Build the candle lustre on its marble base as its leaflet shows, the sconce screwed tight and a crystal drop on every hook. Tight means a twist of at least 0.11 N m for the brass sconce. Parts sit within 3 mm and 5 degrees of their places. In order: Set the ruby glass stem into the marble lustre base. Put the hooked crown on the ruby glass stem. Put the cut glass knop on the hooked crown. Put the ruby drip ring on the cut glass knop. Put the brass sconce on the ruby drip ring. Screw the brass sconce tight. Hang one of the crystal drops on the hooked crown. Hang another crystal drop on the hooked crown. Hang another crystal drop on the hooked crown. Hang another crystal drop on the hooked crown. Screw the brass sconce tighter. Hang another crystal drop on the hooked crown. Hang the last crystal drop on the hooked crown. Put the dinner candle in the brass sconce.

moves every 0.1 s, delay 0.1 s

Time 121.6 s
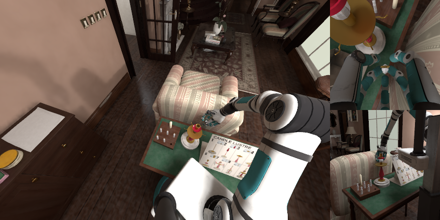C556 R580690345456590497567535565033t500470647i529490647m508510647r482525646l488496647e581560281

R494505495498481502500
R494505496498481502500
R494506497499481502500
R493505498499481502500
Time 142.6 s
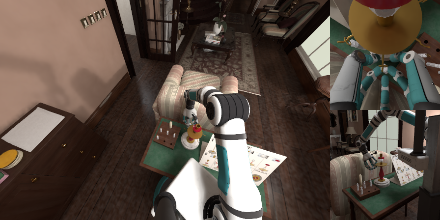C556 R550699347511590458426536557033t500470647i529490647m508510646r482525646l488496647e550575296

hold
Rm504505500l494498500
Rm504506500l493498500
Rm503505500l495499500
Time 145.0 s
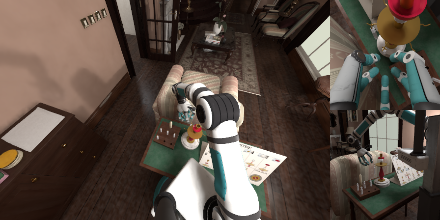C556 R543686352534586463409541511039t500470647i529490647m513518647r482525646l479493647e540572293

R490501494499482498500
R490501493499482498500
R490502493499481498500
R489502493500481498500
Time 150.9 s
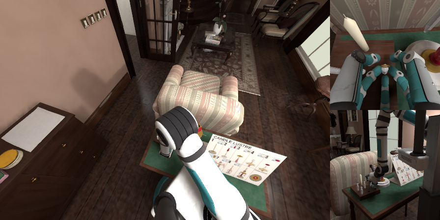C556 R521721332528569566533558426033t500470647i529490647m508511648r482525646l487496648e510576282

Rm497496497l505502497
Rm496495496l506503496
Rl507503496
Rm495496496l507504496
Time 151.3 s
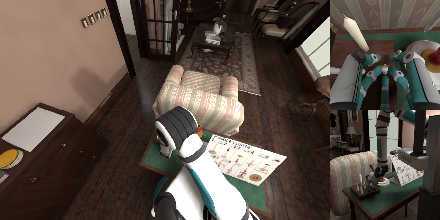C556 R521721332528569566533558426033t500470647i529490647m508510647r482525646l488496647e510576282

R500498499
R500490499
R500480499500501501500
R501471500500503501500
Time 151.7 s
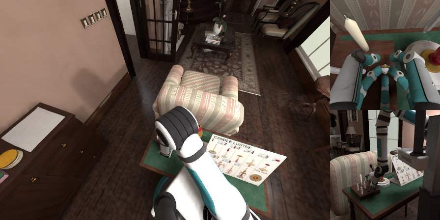C556 R521719331528569566533558426033t500470647i529490647m508510646r482525646l489496646e511574281

R502468500499505500500
R502475500498510500500
R502485501498516501500
R502491502498518502500
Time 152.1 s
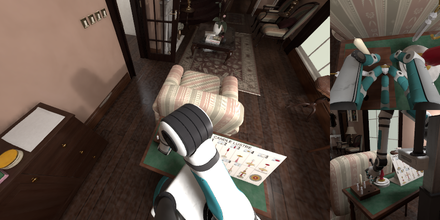C556 R522707332533571563526557422033t500470647i529490647m508510646r482525646l489496646e514564275

R502493501497518502500
R502495501497518502500
R502496502497519502500
R502498502498519502500
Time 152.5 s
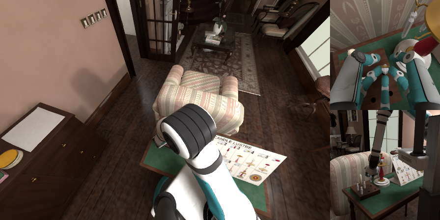C556 R523704332546574549502555416033t500470647i529490647m508510646r482525646l489496646e515562274

R502498502498518503500
R503498502498518503500
R503497502498518503500
R502496502498518503500
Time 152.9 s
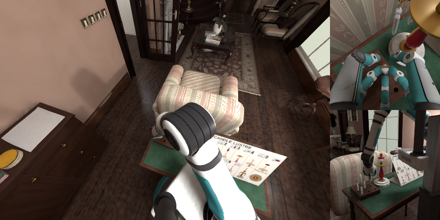C556 R524704333554577533476552418033t500470647i529490647m508510646r482525646l489496646e516564276

R502495502499518503500
R502494502499518503500
R502494502499518503500
R503493503499518503500
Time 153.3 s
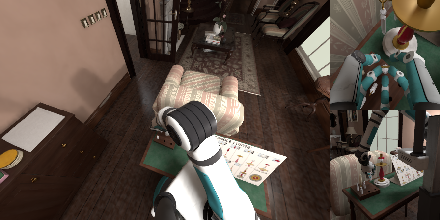C556 R524702333557580516453548426033t500470647i529490647m508510646r482525646l489496646e518565278

R504493503500518503500
R504492502500518504500
R505492502500518504500
R506492502500518503500
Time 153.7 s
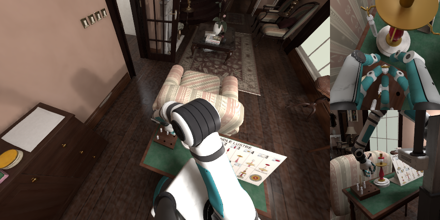C556 R525700334555583500432545442033t500470647i529490647m508510646r482525646l489496646e522566281

R509492501500517503500
R512492500501516503500
R513493499501514502500
R509496499500509501500
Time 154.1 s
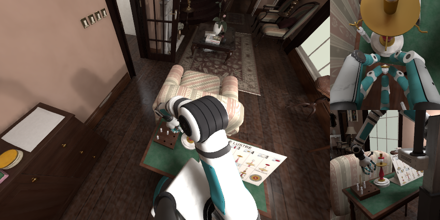C556 R529696335549586486417541462033t500470647i529490647m508510646r482525646l489496646e527565283

hold
hold
hold
hold
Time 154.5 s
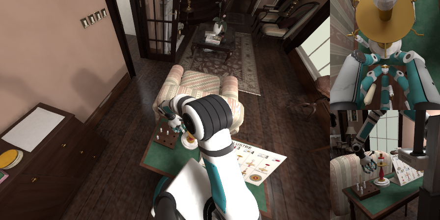C556 R531696335547586482414541469033t500470647i529490647m508510646r482525646l489496646e528565284

hold
R503499497
R506500496
R507501496
R507501497
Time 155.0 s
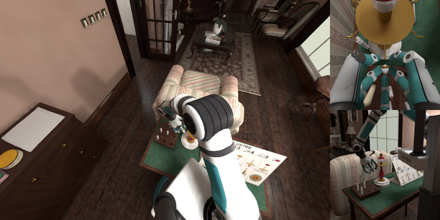C556 R532696334547586483414541469033t500470647i529490647m508510646r482525646l489496646e529564284

R507501497
R506502497
R505504497
R504506498
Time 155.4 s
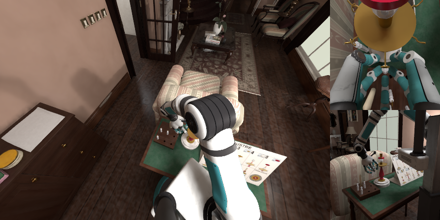C556 R534697333547586483414541469033t500470647i529490647m508510646r482525646l489496646e530564284

R503505498
R503503498
hold
hold
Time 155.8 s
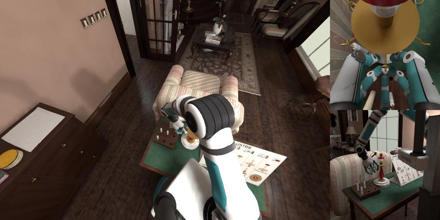C556 R536699333547586483414541469033t500470647i529490647m508510646r482525646l489496646e530565285

hold
hold
hold
R500499498
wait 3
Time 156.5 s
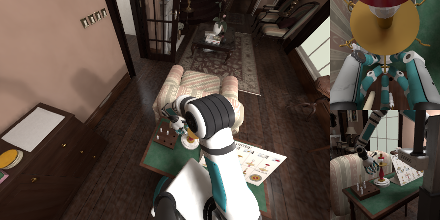C556 R536700333547586483414541469033t500470647i529490647m508510646r482525646l489496646e530565285

R500499499m504505500l494498500
hold
Rm504505500l494498500
Rm504506500l494498500
Rm502504501l494498501
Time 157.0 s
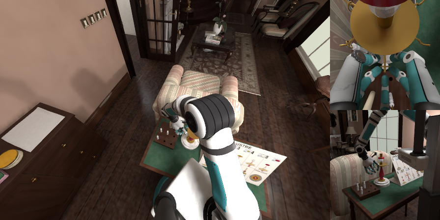C556 R536699333547586483414541469037t500470647i529490647m512514646r482525646l484494646e530565285

Rl496499501
hold
hold
hold
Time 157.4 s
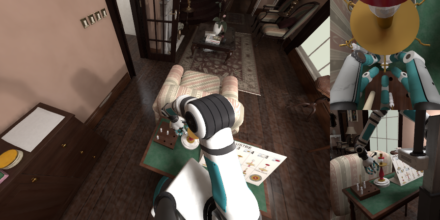C556 R536699333547586483414541469040t500470647i529490647m514518647r482525646l479493647e530565285

hold
hold
R492497502
R484494505
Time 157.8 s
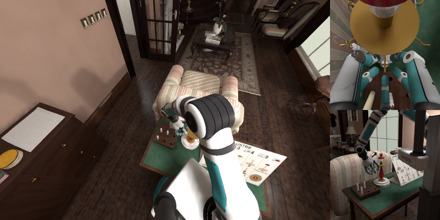C556 R536699333547586483414541469040t500470647i529490647m514518647r482525646l479493647e530565285

R485485505
R489477502501499500500
R488481498500494500500
R484490495499488499500
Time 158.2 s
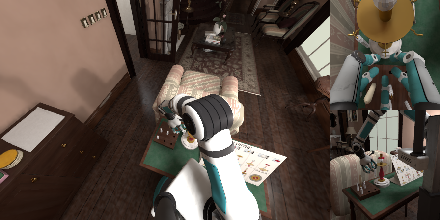C556 R530694335548586483414541468040t500470647i529490647m514518647r482525646l479493647e529563282

R481498494499483497500
R480502494500482496500
R480504494500481497500
R480503494500481497500
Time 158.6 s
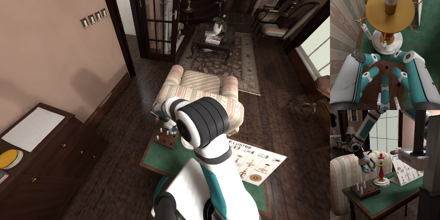C556 R522692333553584494425543450040t500470647i529490647m514518647r482525646l479493647e523562279

R481503494500482497500
R481503494501481497500
R481503494501481496500
R481503494501482496500
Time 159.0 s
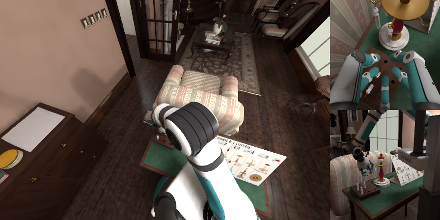C556 R513694331557581512448547429040t500470647i529490647m514518647r482525646l479493647e515562273

R481504494501482497500
R481504494501481497500
R481503494502481497500
R482503494502481497500
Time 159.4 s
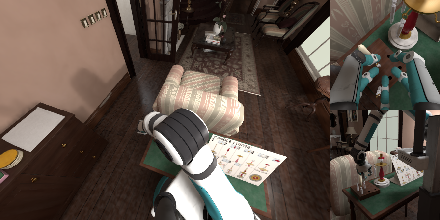C556 R504696330556578529472551418040t500470647i529490647m514518647r482525646l479493647e509563269

R483503495502481498500
R483503495502482498500
R483504495503482498500
R484505495503481498500
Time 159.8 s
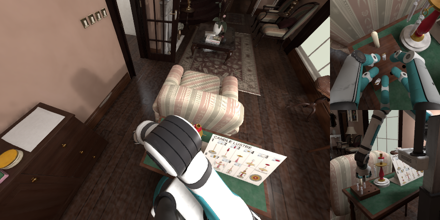C556 R497697328549575544495553416040t500470647i529490647m514518647r482525646l479493647e506563265

R485504496503481498500
R487504496503481498500
R489505497503482499500
R492504498502485500500
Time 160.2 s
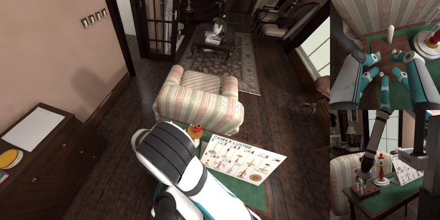C556 R489699327537571560520557420040t500470647i529490647m514518647r482525646l479493647e503563262

R496502499501491500500
hold
hold
hold
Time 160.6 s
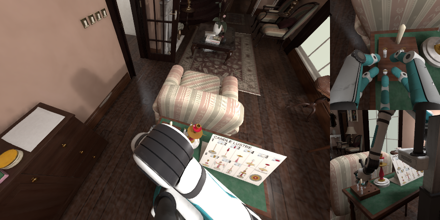C556 R486700327528570566532558425040t500470647i529490647m514518647r482525646l479493647e502563261

hold
hold
R502500500
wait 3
R501508500
R501518500
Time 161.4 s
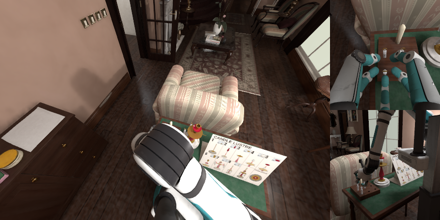C556 R487701327528570566532558425040t500470647i529490647m514518647r482525646l479493647e502563261

R501526500
R501530500
R502528499
R501523499
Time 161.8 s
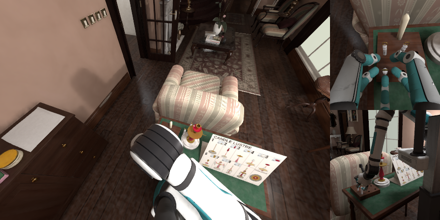C556 R487711327528570566532558425040t500470647i529490647m514518647r482525646l479493647e497572265

R501518499
R501514500
R501507500
hold
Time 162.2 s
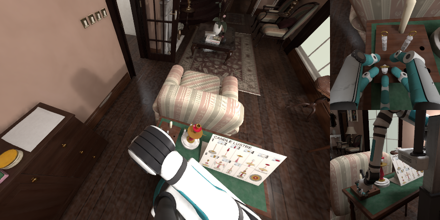C556 R487720327528570566532558425040t500470647i529490647m514518647r482525646l479493647e494579267

hold
Rm496495500l506502500
hold
Rm496495500l506502500
Rm496494499l506502499
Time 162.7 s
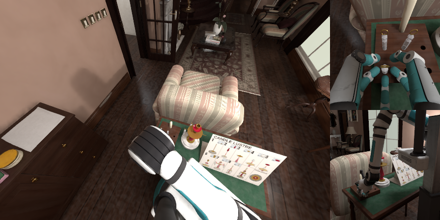C556 R487720327528570566532558425037t500470647i529490647m511515647r482525646l482494647e494579267

hold
hold
Rm498498500l503501500
Rm497498499l504502499
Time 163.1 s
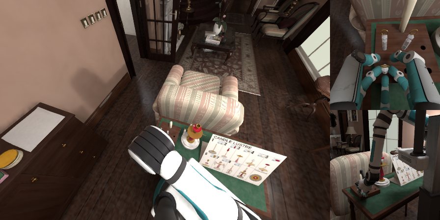C556 R487720327528570566532558425033t500470647i529490647m508511647r482525646l487495647e494579267

Rm496497499l506502499
Rm495496498l506503498
Rm495495497l507504497
Rm494496496l506504496
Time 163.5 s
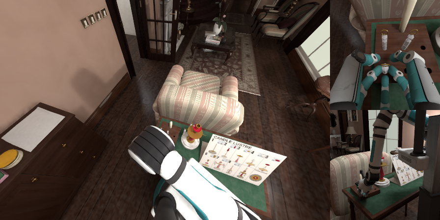C556 R487720327528570566532558425033t500470647i529490647m508510648r482525646l488496648e494579267

R501498500m495497497l503504497
R501491500
R502482499
R502474499
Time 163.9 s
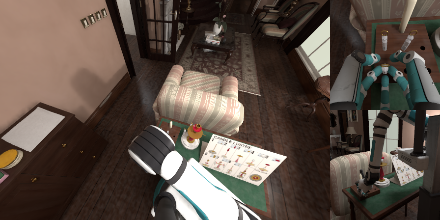C556 R487719327528570566532558425033t500470647i529490647m507511648r482525646l487496648e494578267

R505470498499501500500
R515474493498504501500
R526482488497507502500
R535487485496509503500
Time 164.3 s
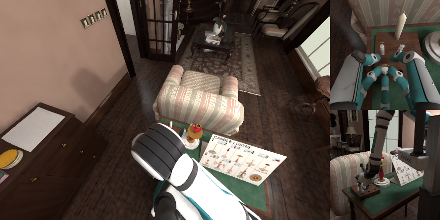C556 R490708325529571564530557424033t500470647i529490647m507511648r482525646l487497648e500568264

R538489484495510503500
R532491486496509502500
R522494490497506502500
R512497495
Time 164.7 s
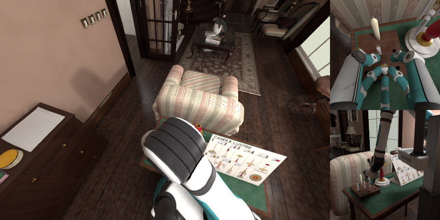C556 R504703319534576556517553417033t500470647i529490647m507511648r482525646l487497648e507559263

hold
R501499499500501499500
hold
hold
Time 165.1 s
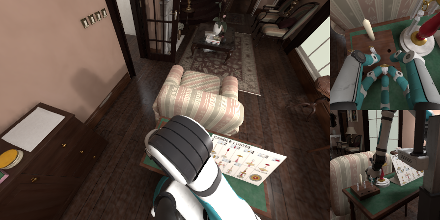C556 R507703318535577554514552416033t500470647i529490647m507511648r482525646l487497648e509558263

R511497496499503501500
R522494491498506503500
R534490486496509504500
R541488484495512504500
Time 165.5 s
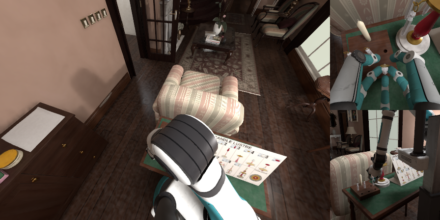C556 R512702316536578551509551415033t500470647i529490647m507511648r482525646l487497648e512555262

R544488486495513504500
R542489488494512505500
R533491493495509504500
R523494497496506503500
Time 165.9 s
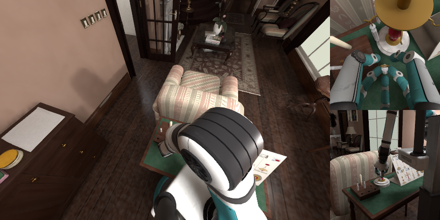C556 R529697310538584538491544411033t500470647i529490647m507511648r482525646l487497648e525547261

R512497499
hold
hold
hold
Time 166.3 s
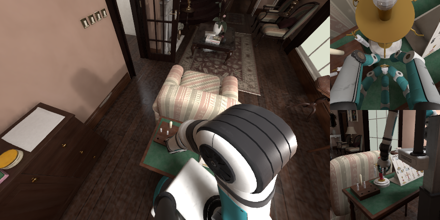C556 R535696309537587532485540410033t500470647i529490647m507511648r482525646l487497648e530545261

hold
hold
R503500501500503500500
R505500503500504500500
R506501503500503500500
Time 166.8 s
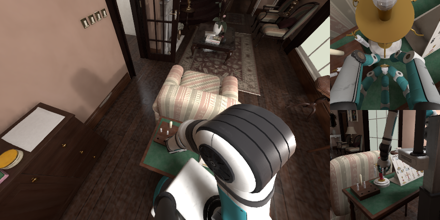C556 R536696309538587532483540410033t500470647i529490647m507511648r482525646l487497648e530545261

R506502503
R506502503
R505502503
R504504502
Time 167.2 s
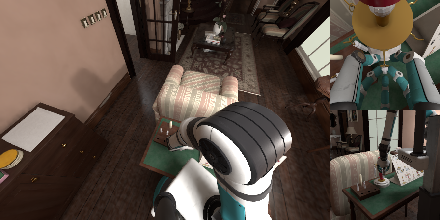C556 R538697311539587531481540411033t500470647i529490647m507511648r482525646l487497648e531546263

R503506502
R503505502
R503503501
hold
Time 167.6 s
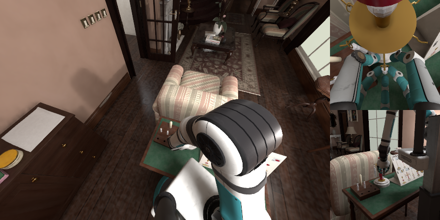C556 R539699312539587531481540410033t500470647i529490647m507511648r482525646l487497648e531548266

hold
hold
hold
hold
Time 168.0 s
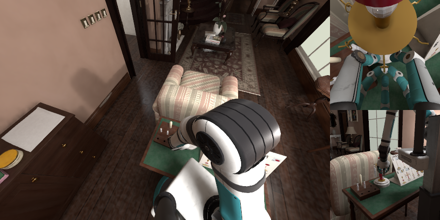C556 R539699312539587531481540411033t500470647i529490647m507511648r482525646l487497648e531548266

R500500499
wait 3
Rm504505500l494498500
hold
Rm504505500l494498500
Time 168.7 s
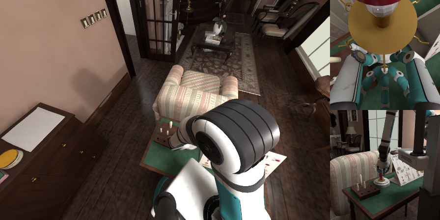C556 R539699312539587531481540411034t500470647i529490647m509512647r482525646l485496647e530548266

Rm504505500l494498500
Rl497499500
Rl498499500
hold
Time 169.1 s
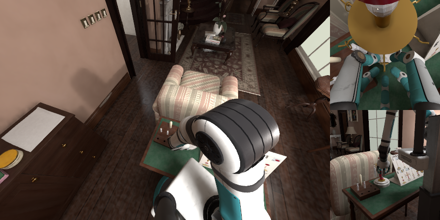C556 R539699312539587531481540411039t500470647i529490647m513517647r482525646l479494647e530548266

hold
hold
hold
hold
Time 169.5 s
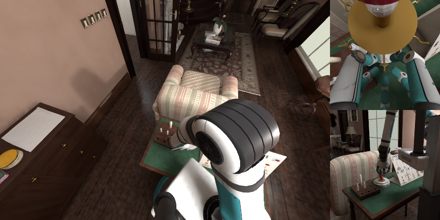C556 R539699312539587531481540411039t500470647i529490647m513518647r482525646l479494647e530548266

hold
hold
hold
hold
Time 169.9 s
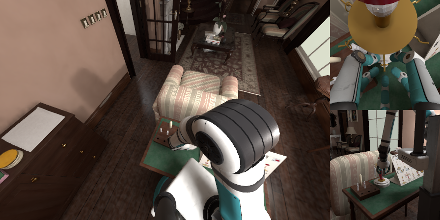C556 R539699312539587531481540411039t500470647i529490647m513518647r482525646l479493647e530548266

hold
R493498494t500499500m505507500l491497500
R487495490t500496500i503499500m507509500r498503501l489496500
R488485490
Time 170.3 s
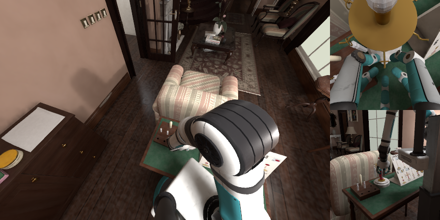C556 R537699311539587531481540411042t500469647i529490647m515521647r482525646l475492647e530548265

R491475492500500501500r498502500
R491464489497500504500
R491457485493500508500
R496454488492501510500
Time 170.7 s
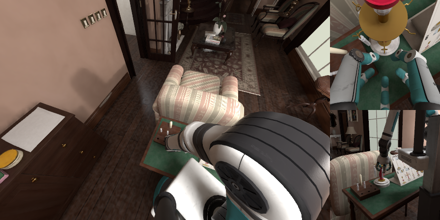C556 R533687306536589528479537409051t500466647i532489647m520527647r480527647l468490647e534541254

R503453496491503511500
R513455509491505511500
R522460521493507510500m500500499
R530467528494508509500
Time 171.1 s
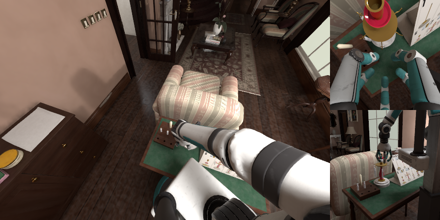C556 R535668307522596516470522407052t500466647i532489647m520527647r480527647l468490647e549532236

R534473531494509508500
R535481531494511509500
R534489529495512510500
R528496523496511509500
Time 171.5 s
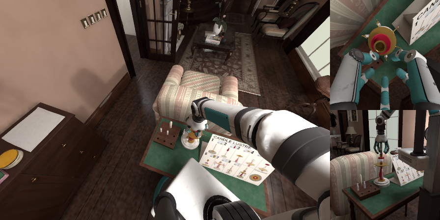C556 R548658320509599505454508412052t500466647i532489647m520527646r480527647l468490647e554532236

R521501515497509508500
R511501507
R504500502500501501500
R500499499
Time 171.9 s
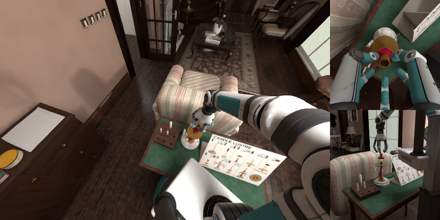C556 R555658326500600500444500417052t500466647i532489647m520527646r480527647l468490647e556534244

hold
hold
hold
R500509498t500504500i496502500m498498500r502497500l505502499
R500518498t500506500i494502500m497497500r503496500l506502499
